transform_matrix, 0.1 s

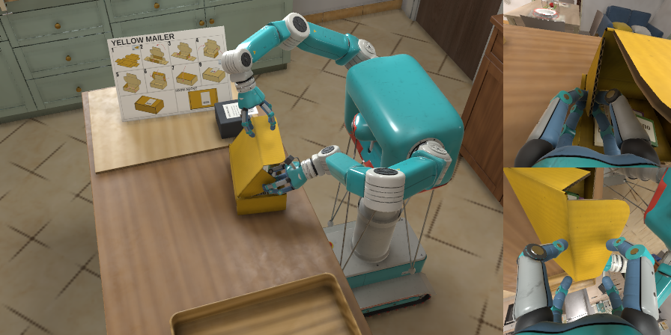R 496 19 237, -23 42 -88, -57 68 47, 75, tips 0 -44 123, 44 0 123, 0 44 123, -44 0 123. L 517 155 119, 91 -11 -39, 25 -61 75, 3, tips 0 9 123, 5 0 121, 0 -7 123, -8 0 122. Base. Camera 792 1161 1329, -15 -66 -73, -97 24 -2
right matrix: -0.793 -0.565 -0.228 0.496 -0.604 0.679 0.418 0.019 -0.082 0.469 -0.880 0.237; gripper: 0.075; thumb: 0.000 -0.044 0.123; index: 0.044 0.000 0.123; middle: 0.000 0.044 0.123; ring: -0.044 0.000 0.123
left matrix: 0.319 0.248 0.915 0.517 0.786 -0.608 -0.110 0.155 0.529 0.754 -0.389 0.119; gripper: 0.003; thumb: 0.000 0.009 0.123; index: 0.005 0.000 0.121; middle: 0.000 -0.007 0.123; ring: -0.008 0.000 0.122
base: 0.000 0.000 0.000

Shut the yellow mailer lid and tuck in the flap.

right matrix: -0.786 -0.550 -0.284 0.499 -0.618 0.669 0.413 0.018 -0.037 0.500 -0.865 0.223
left matrix: 0.318 0.244 0.916 0.517 0.790 -0.602 -0.114 0.155 0.524 0.760 -0.384 0.119; gripper: 0.000; thumb: 0.001 -0.019 0.101; index: -0.030 -0.002 0.082; middle: 0.002 0.032 0.081; ring: 0.025 -0.002 0.090
